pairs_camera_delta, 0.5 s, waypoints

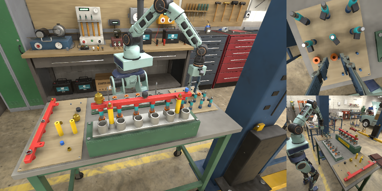R 345 -38 1039, -3 85 53, -97 11 -24, 40. Base. Camera 567, 3 -84 -54

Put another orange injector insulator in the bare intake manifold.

position x=+0 y=+15 z=+9 rotation rx=+0.3 ry=-0.2 rz=-0.2 | base forward=+0 left=+0 turn_left=+0.0
